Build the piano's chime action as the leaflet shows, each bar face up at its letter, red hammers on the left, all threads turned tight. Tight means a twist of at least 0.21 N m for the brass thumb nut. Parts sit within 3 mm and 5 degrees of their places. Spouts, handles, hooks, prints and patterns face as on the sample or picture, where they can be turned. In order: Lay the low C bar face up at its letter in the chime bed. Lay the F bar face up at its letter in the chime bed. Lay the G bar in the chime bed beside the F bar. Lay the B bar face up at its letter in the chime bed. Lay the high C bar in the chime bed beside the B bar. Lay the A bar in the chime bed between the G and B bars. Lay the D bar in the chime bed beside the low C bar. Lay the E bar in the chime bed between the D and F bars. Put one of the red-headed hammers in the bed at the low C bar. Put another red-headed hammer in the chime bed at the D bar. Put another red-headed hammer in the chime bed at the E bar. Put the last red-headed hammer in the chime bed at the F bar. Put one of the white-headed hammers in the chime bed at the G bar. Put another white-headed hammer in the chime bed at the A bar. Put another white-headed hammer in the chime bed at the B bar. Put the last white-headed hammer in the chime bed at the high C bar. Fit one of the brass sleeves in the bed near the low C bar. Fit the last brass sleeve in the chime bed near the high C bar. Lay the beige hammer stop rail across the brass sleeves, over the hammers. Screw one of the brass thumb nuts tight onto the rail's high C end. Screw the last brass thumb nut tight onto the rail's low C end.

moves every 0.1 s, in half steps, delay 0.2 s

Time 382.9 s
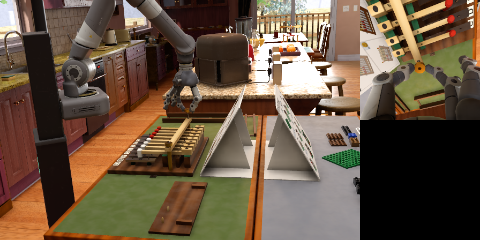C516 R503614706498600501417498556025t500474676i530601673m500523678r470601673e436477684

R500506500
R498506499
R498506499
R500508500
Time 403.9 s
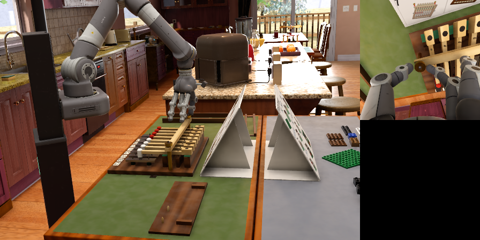C516 R503621706500600500459500409032t500471675i530607671m500527678r470605671e433486727

R500500500500394500500t500499500i500510492r500510492
R500500500502396501500
R498500499502396501500
R500498500500396500500
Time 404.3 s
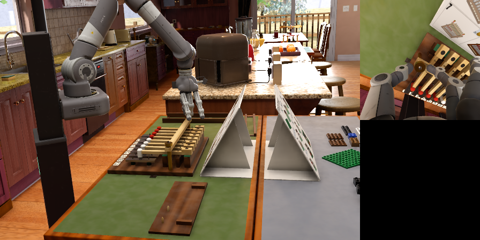C516 R503621706500600500538499407033t500471675i530622659m500527678r470622659e434482717

R500498500500396500500
R500500500500396500500
R501500498500396500500
R500500500500394500500
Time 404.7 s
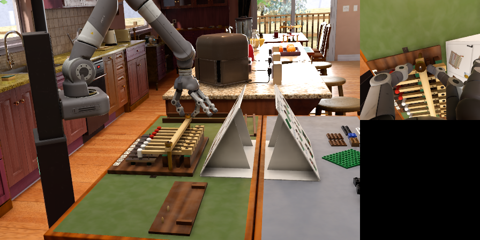C516 R503621706500600500596500472034t500470676i530625657m500527678r470624657e436479707

R500500500500394500500
R498500499500396500500
R500500500502396501500
R500500500500396500500
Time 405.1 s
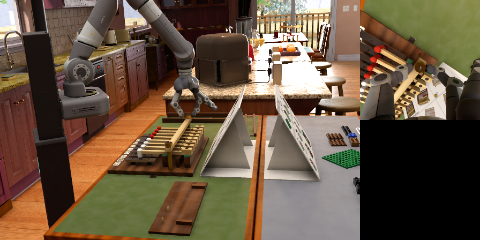C516 R503621706500600500591500542034t500470676i530625657m500527678r470624657e436479702

R500500500500396500500
R500500500499396502500
R501500498500394500500
R500500500500394500500
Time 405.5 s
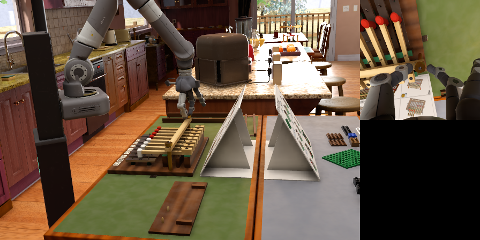C516 R503621706500600500523500597034t500470676i530625657m500527678r470624657e438478694

R498500499500396500500
R500502500500396500500
R500502500500396500500
R500502500500404500500e505502482
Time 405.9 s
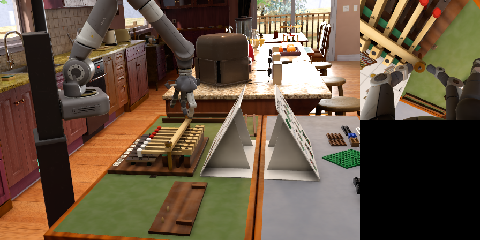C516 R503621706500600500446500584034t500470676i530625657m500527678r470624657e439479688

R500500500500440500500
R500500500500480500500
R500500500
hold
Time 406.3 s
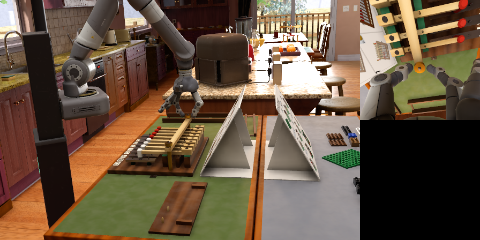C516 R503621706500600500409500542034t500470676i530625657m500527678r470624657e440479685

Rt500503500m500495500
Rt500504500
Rt500504500m500495500
R500500500500502500500t500504500m500495500
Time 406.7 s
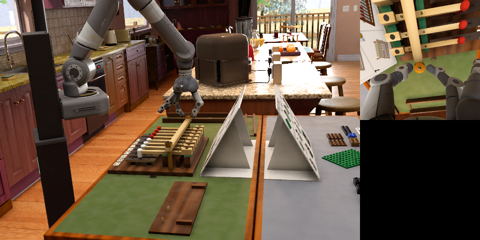C516 R503621706500600500409500541033t500471676i530625657m500527678r470624657e440479685

R500500500500506500500t500502500m500496499
R500500500500514500500t500506498i500496504m500488496r500495504
R500500500500526500500t500511496i500493506m500481492r500493506
R500500500500560500500t500513496i500493506m500480492r500492506
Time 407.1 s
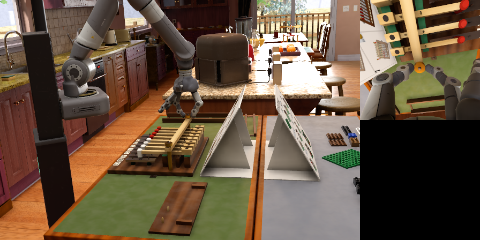C516 R503621706500600500410500543026t500473676i530625657m500523679r470624657e440479685

R500500500500592500500t500513496i500492506m500479492r500492506
R500498500500606500500i500492506r500492506
R500498500500608500500i500492506r500492505
R501500498500606500500i500492505m500480492r500492505
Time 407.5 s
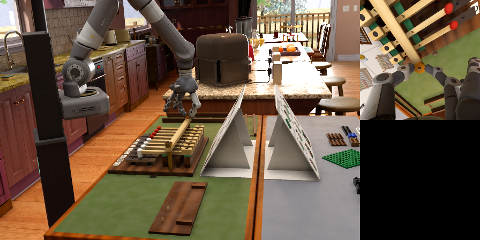C516 R503621706500600500437500577023t500475675i530617664m500521678r470616664e439479688

R499500497500606500500i500492505r500492505
R498498499500608500500r500492505
R498498499500608500500i500494503r500492504
R498500499500608500500m500479492r500492504
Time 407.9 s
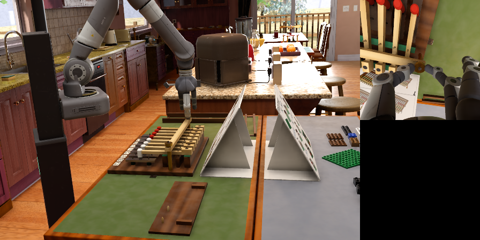C516 R503621706500600500524500597023t500475675i530606671m500522678r470605671e438478696

R498500499500608500500i500495502r500494503
R498498499500606500500i500495502
R498498499500606500500i500495502
R498500499500608500500e493506537
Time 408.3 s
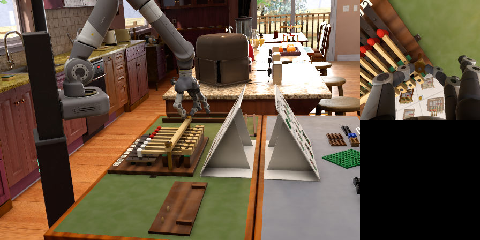C516 R503621706500600500582500557023t500475675i530600674m500522678r470597675e437479700

R498500499500608500500
R497498501500608500500
R497498501500606500500
R497500501500606500500
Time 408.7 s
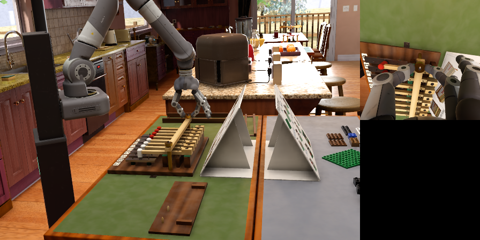C516 R504621706500600500598500478023t500475675i530596676m500522678r470595676e436480708

R497500501500608500500
R497498501500608500500
R497498501500606500500
R496500503500606500500
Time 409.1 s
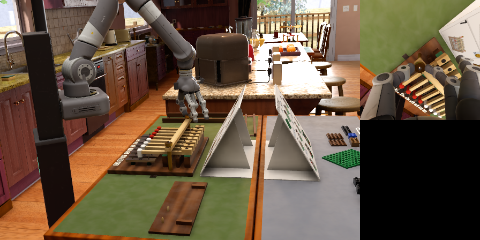C516 R504621706500600500550500414023t500475675i530596676m500522678r470595676e435482715

R496500503500608500500
R497498501500608500500
R499498502500608500500
R498500503500606500500e493532561
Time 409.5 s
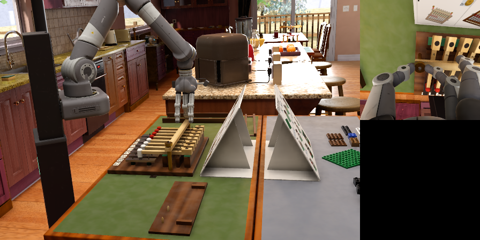C516 R503621706500600500471500404023t500475675i530595676m500522678r470595676e433485725

R499500502500606500500
R499500502500608500500
R499498502500600500500
R499498502500560500500
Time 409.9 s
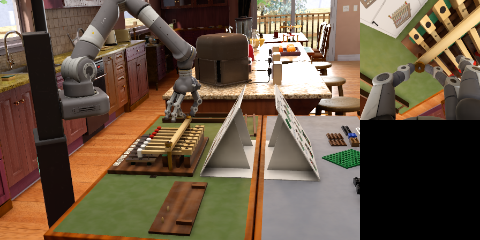C516 R503621706500600500410500456023t500475675i530595676m500522678r470595676e432491737

R499498502500520500500
hold
hold
R500498500501496503500t500509497m500484495
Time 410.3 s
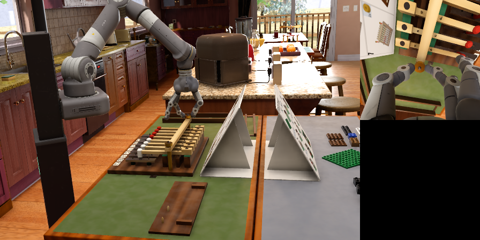C516 R503621706501600500400501504023t500475675i530595676m500521678r470595676e430497745

R500498500502490501500t500503499m500495498
R500498500500472500500t500499500m500501500
R500498500500450500500t500498500m500502500
R500498500500424500500t500497500m500503500
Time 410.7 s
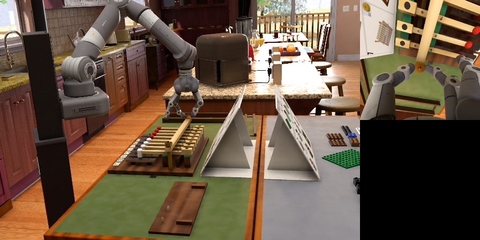C516 R503621706500600500400500501024t500475676i530595676m500522678r470595676e431496744

R498498499500404500500t500497500
R498498499500396500500
R500498500500396500500t500499500i500511494m500502500r500511494
R500500500500396500500i500517491r500519490
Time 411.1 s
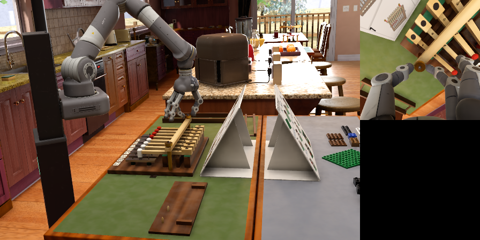C516 R503621706500600500420500440031t500471676i530595676m500525679r470595676e432488733

R501500498500394500500i500517490r500522486
R500500500500394500500i500515490r500515489
R500498500500396500500i500513490r500505495
R500498500500396500500i500510492r500506495
